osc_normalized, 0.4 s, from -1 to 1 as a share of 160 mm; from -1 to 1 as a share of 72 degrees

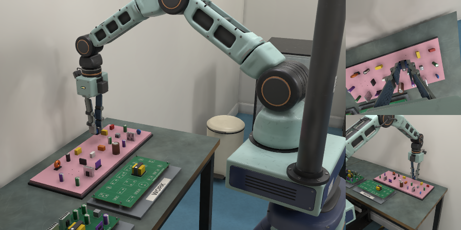R 654 10 62, 1 0 -100, 9 -100 0, 23. Base. Camera -236 931 630, 49 -78 -39, -85 -53 0

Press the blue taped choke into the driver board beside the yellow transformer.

[-0.512, 0.306, 0.101, 0.002, 0.003, -0.376, 1.00, 0.000, 0.000, 0.000]
